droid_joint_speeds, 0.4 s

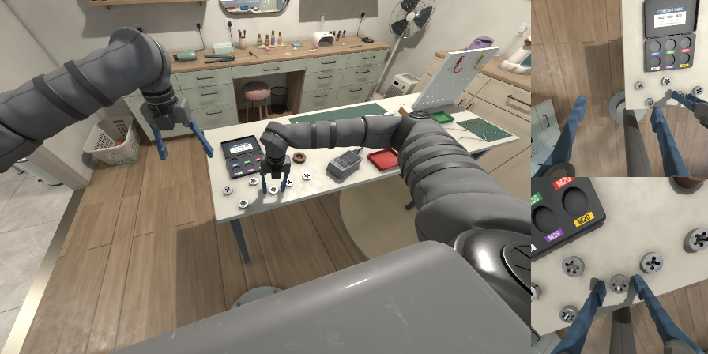R joints 78 42 -95 109 -132 97 -129, 476 -169 24, 0 0 -100, -21 -98 0, 54. L joints 91 27 -79 94 137 -127 100, 537 95 228, 0 0 -100, -21 -98 0, 124. Camera 93 -22 601, 60 -18 -78, -28 -96 0

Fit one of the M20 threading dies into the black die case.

[-0.01, 0.00, 0.00, -0.01, 0.00, -0.01, 0.00, 0.76, 0.00, 0.00, 0.00, 0.00, 0.00, 0.00, 0.00, 0.00]
